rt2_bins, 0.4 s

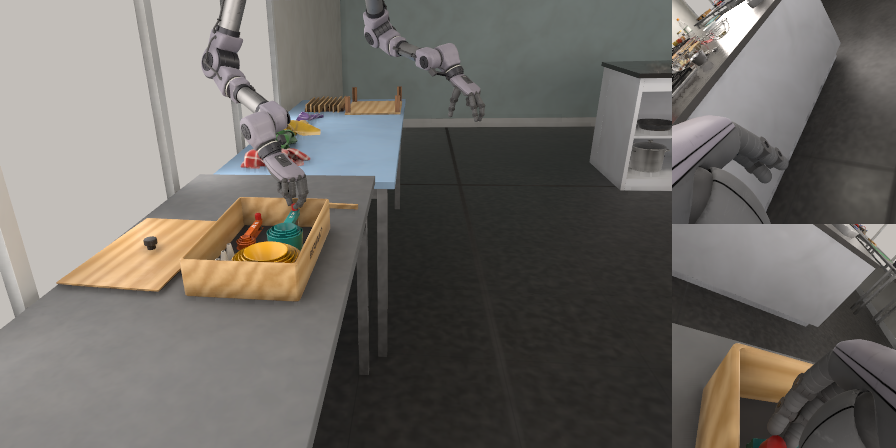R 329 -352 91, 0 0 -100, 98 17 0, 15, tips 15 32 124, 22 63 125, 5 62 125, -11 40 64, -27 38 58. L 331 400 211, 0 0 -100, -100 0 0, 96, tips 15 10 123, 26 -104 125, 5 -104 125, -11 -40 66, -27 -38 59. Base. Camera 1408 -1127 573, -70 60 -38, 66 75 -4

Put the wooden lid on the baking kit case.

0 127 126 137 128 128 124 186 128 122 128 128 133 128 128 134 128 128 128 129 128 128 128 128 128 128 128 128 128 0 128 128 128 128 128 128 128 128 128 128 128 128 128 128 128 128 128 128
